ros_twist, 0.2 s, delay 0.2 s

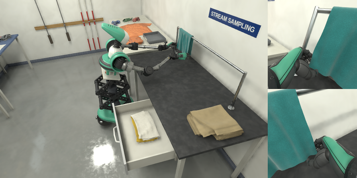R 860 -89 924, 69 57 -45, 71 -65 27, 38, tips 15 20 124, 21 73 125, 4 73 125, -12 74 122, -27 75 109. L 860 138 926, 83 -39 -40, -53 -77 -35, 38, tips 15 -20 124, 21 -73 125, 4 -74 125, -12 -74 122, -28 -76 109. Base. Camera -70 -1628 1830, 15 77 -62, 97 -24 -7

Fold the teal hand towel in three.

right_twist: {linear: {x: 0.000, y: 0.000, z: 0.000}, angular: {x: 0.00, y: 0.00, z: 0.00}}
right_gripper: {position: 0.038}
right_thumb: {thumb_x: 0.000, thumb_y: 0.000, thumb_z: 0.000}
right_index: {index_x: 0.000, index_y: 0.000, index_z: 0.000}
right_middle: {middle_x: 0.000, middle_y: 0.000, middle_z: 0.000}
right_ring: {ring_x: 0.000, ring_y: 0.000, ring_z: 0.000}
right_little: {little_x: 0.000, little_y: 0.000, little_z: 0.000}
left_twist: {linear: {x: 0.000, y: 0.000, z: 0.000}, angular: {x: 0.00, y: 0.00, z: 0.00}}
left_gripper: {position: 0.038}
left_thumb: {thumb_x: 0.000, thumb_y: 0.000, thumb_z: 0.000}
left_index: {index_x: 0.000, index_y: 0.000, index_z: 0.000}
left_middle: {middle_x: 0.000, middle_y: 0.000, middle_z: 0.000}
left_ring: {ring_x: 0.000, ring_y: 0.000, ring_z: 0.000}
left_little: {little_x: 0.000, little_y: 0.000, little_z: 0.000}
cmd_vel: {linear: {x: 0.000, y: 0.000}, angular: {z: 0.00}}
